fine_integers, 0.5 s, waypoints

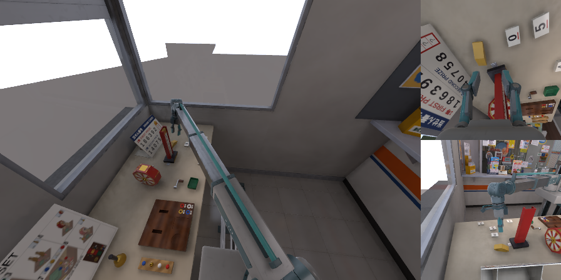R 844 533 902, -18 13 -98, -37 -93 -5, 45. Camera 38 179 1597, 73 8 -68, 11 -99 0
84432,53279,90248,-29780,5711,3095,4498

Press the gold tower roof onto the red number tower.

85947,56330,84264,-30142,5122,4520,4498
